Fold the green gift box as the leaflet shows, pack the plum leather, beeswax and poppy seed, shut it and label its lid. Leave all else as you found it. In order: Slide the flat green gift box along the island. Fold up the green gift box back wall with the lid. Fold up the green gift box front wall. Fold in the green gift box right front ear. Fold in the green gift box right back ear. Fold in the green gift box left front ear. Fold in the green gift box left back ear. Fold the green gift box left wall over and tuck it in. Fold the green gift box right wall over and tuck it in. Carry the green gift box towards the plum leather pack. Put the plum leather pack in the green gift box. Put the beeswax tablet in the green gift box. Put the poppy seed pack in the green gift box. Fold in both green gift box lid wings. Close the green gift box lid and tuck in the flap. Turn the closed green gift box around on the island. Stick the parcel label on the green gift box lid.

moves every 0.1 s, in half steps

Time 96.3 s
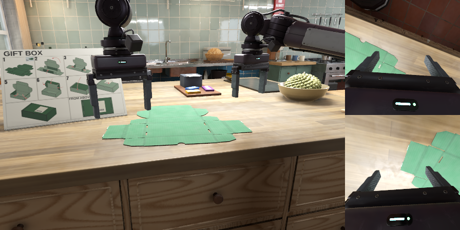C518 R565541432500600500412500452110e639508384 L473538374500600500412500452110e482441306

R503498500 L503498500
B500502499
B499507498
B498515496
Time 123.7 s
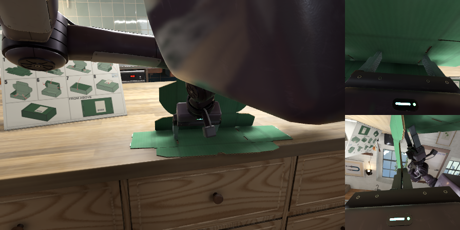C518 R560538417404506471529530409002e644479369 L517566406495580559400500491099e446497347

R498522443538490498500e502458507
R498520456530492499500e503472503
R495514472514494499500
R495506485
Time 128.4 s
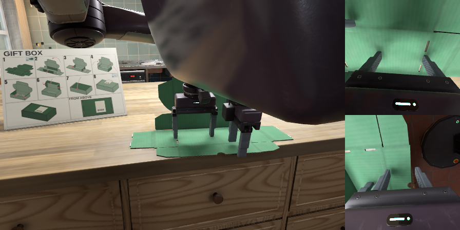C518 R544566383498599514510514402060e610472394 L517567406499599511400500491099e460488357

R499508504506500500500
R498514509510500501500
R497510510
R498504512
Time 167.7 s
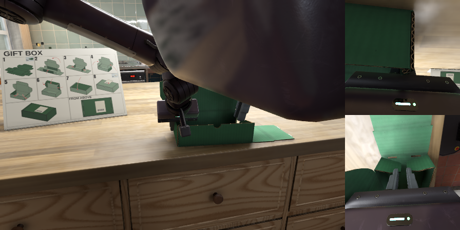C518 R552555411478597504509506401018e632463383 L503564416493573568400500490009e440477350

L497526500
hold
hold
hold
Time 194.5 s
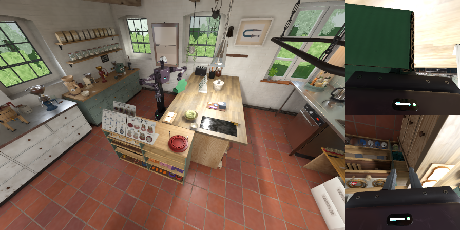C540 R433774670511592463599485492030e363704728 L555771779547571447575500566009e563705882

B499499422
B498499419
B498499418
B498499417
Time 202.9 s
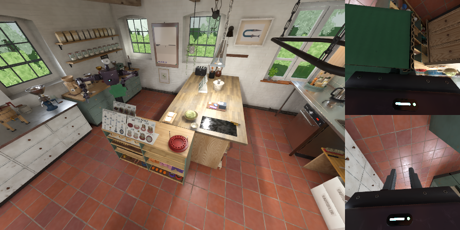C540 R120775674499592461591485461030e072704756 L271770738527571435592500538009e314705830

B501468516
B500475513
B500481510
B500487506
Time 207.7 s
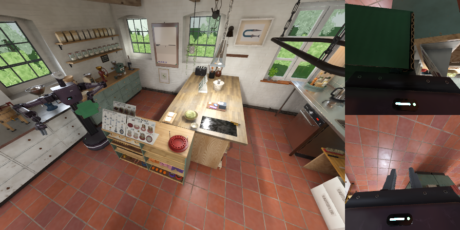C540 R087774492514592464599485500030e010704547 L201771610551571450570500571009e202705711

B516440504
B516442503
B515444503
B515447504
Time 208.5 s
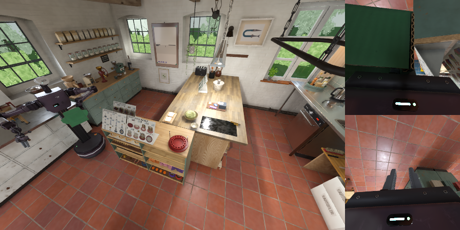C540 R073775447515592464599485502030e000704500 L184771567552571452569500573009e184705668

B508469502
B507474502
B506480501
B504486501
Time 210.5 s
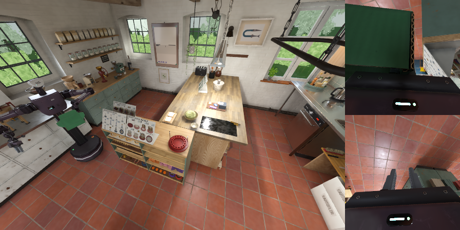C540 R072774429516592464599485504030e000704481 L180771552553571453567500574009e178705653

B512482511
B514480513
B516478514
B518475516
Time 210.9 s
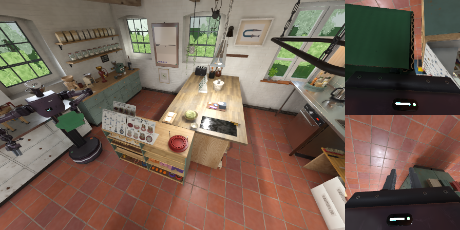C540 R079774419517592465599485508030e000704468 L182770546555571455564500577009e175705647

B520472518
B522470519
B524467520
B526465522
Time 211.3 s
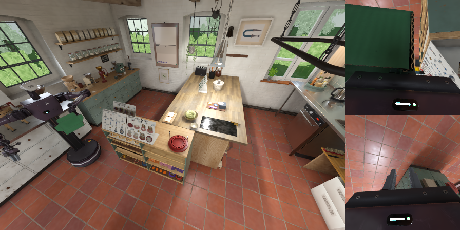C540 R090774403519592466598485514030e005704448 L185770536557571458559500581009e173705637

B528462525
B530460526
B531458527
B533456528
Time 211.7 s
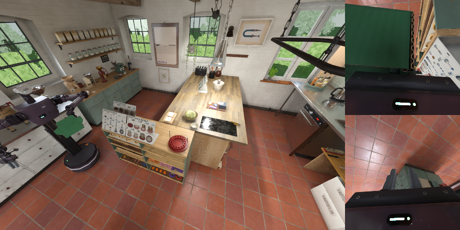C540 R105774386521592467597485521030e018704423 L190771526560571462553500585009e170705624

B534454529
B536452530
B537450532
B538449533
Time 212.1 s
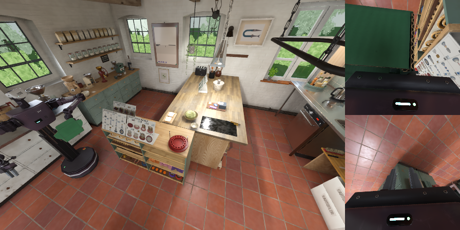C540 R128774363525592470594485531030e035704393 L198770510564571469544500590009e168705608

B539448534
B541446535
B541445535
B542444536
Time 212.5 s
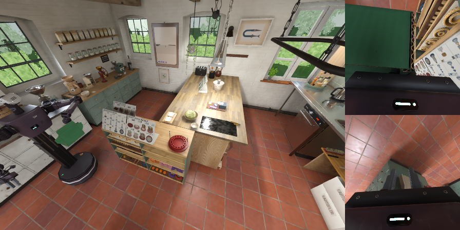C540 R151774344528592472591485539030e059704362 L207770498566571475535500594009e168705590

B543442537
B544442537
B545441538
B545441538
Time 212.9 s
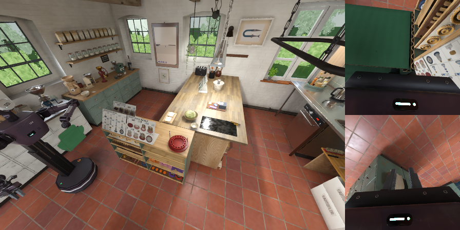C540 R185774322531592476585485551030e087704332 L221770481569571484523500597009e170705570

B545440538
B545440538
B545440539
B545441539
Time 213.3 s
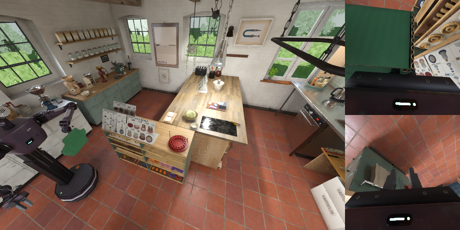C540 R219774305534592480578485561030e120704304 L235770468570571492511500599009e174705551

B546440539
B546440538
B545441538
B544442538
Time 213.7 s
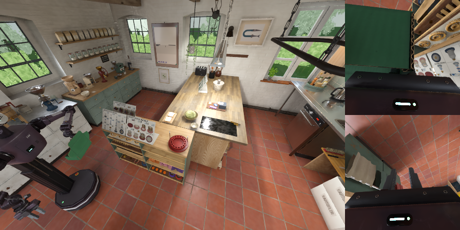C540 R255775293536592484570485569030e157704280 L252771457571571501499500600009e181705532

B543442537
B543442537
B542443536
B541445535
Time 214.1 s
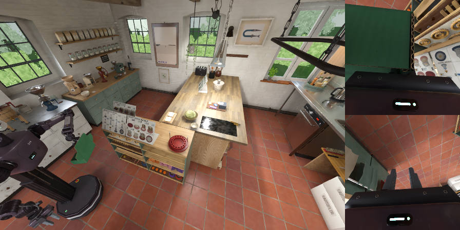C540 R289774285537592488562485577030e194704261 L268770448570571509488500599009e189705514

B541446534
B540448534
B538449533
B536451532
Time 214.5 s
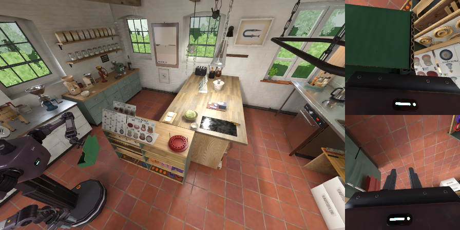C540 R321774282538592492554485583030e230704248 L284771441569571516478500598009e199705499

B536452531
B534454529
B533456528
B531458527
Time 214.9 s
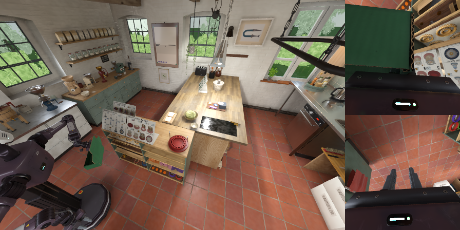C540 R349774282539592496546485587030e262704239 L298770437567571522469500595009e208705486

B529460525
B527462524
B526465522
B524467521
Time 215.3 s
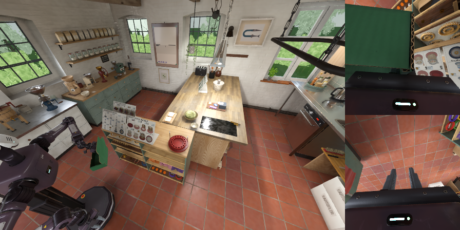C540 R372774283539592498540485590030e288704235 L309770434566571527463500593009e217705477

B522470519
B520472518
B519475516
B516478514
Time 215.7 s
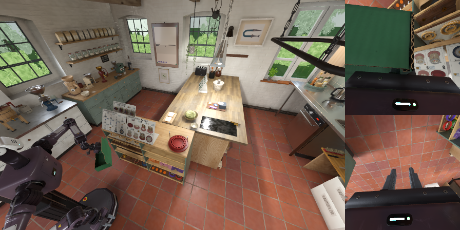C540 R387774285539592500536485592030e309704232 L317771433564571530458500591009e223705470

B514481512
B512483511
B510486509
B508489507
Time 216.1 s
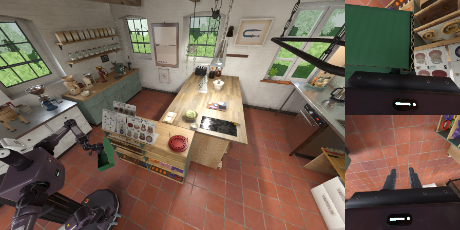C540 R398774287539592502532485593030e321704232 L323771433563571532455500589009e228705467

B506492505
B503495503
B501498501
hold
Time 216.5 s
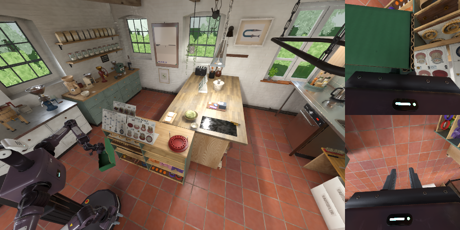C540 R401774288539592502531485594030e325704231 L324771432563571532454500589009e229705465

hold
hold
hold
hold
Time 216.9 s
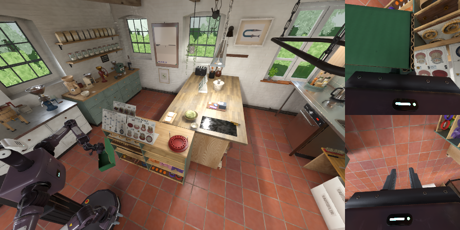C540 R401774288539592502531485594030e325704231 L324771432563571532454500589009e229705465

B501499500
B502496501
B503493502
B505490503
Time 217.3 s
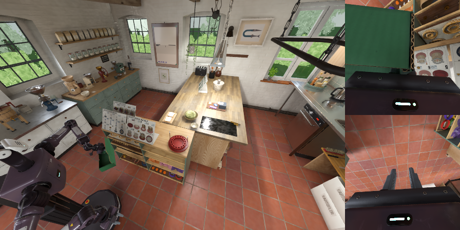C540 R402774287539592502531485594030e326704231 L325770432563571533454500589009e230705465

B507488503
B508485503
B509482504
B511479506
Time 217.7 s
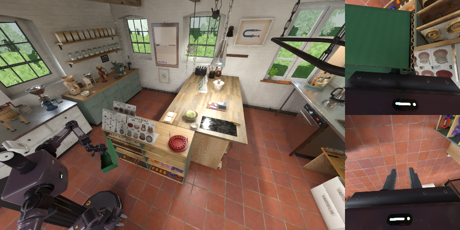C540 R410774286539592502530485594030e334704228 L331771429562571533453500588009e236705461

B513476506
B514474506
B515471507
B517469508
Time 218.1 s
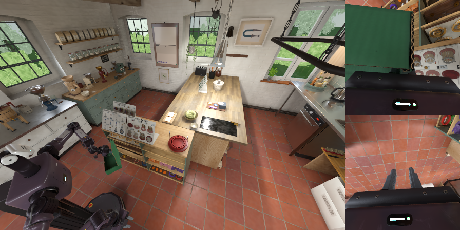C540 R423774283539592503528485595030e348704224 L342771425562571535451500587009e245705455

B518466509
B519464509
B521461510
B522459510
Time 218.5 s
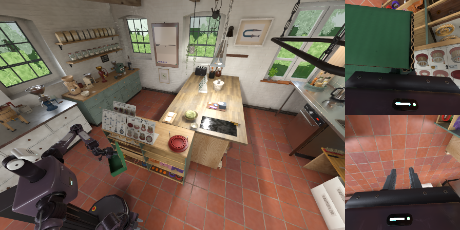C540 R441774280539592504525485596030e367704219 L355770419561571536448500586009e257705447

B523457511
B524455511
B525453512
B526451512
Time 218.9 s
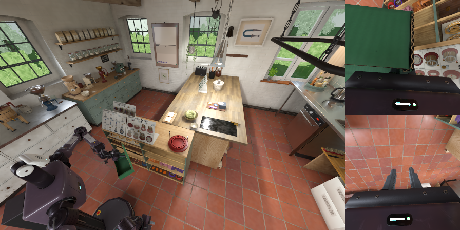C540 R464774277539592506522485596030e391704214 L373771413559571539445500584009e273705437

B528449513
B529448513
B529446514
B530444514
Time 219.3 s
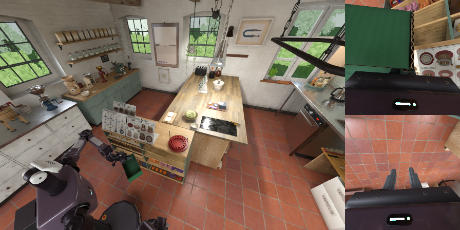C540 R490774274538592507518485597030e419704208 L394771407558571541442500581009e293705427

B531442515
B532442515
B532440515
B533439515
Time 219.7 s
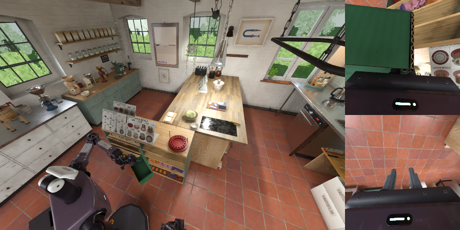C540 R519774272538592509513485598030e451704203 L417771400556571544438500579009e315705416

B534438515
B534438516
B534437516
B535436516
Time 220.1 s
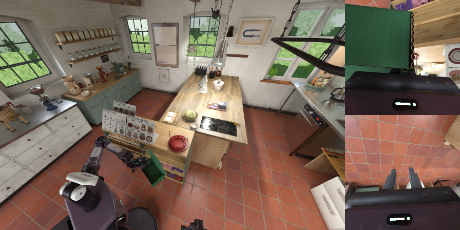C540 R550774272538592511509485598030e485704200 L442771395554571546435500576009e339705406

B535435516
B535435517
B535435517
B535435516
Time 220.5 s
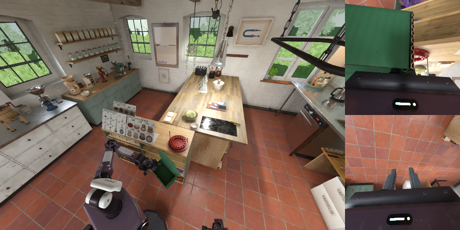C540 R582774273537592513504485599030e521704198 L468770390551571549431500572009e364705396

B536434516
B536435517
B535436517
B534436516
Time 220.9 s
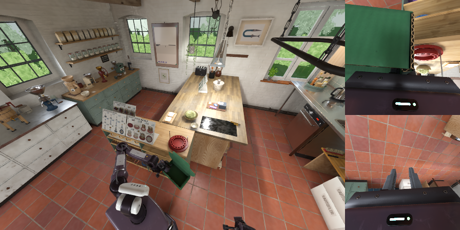C540 R615775276536592515499485599030e557704198 L494771388548571552427500569009e391705388

B535436516
B535437516
B534437516
B533438515
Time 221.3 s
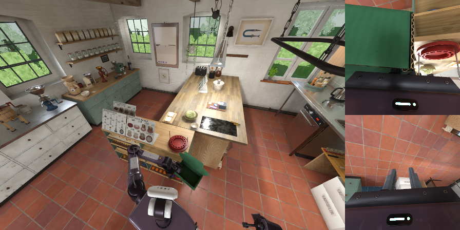C540 R642774280536592516494485599030e592704200 L517771386546571554424500565009e416705381

B533439515
B532441515
B531442515
B531443514
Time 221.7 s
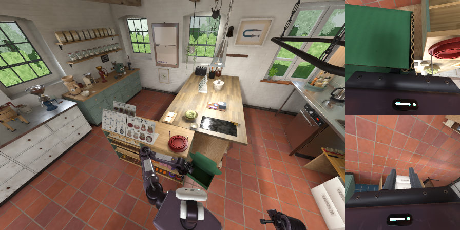C540 R671774285535592518490485598030e625704203 L541771385544571556421500562009e441705376

B530444514
B529446514
B528447513
B527449513
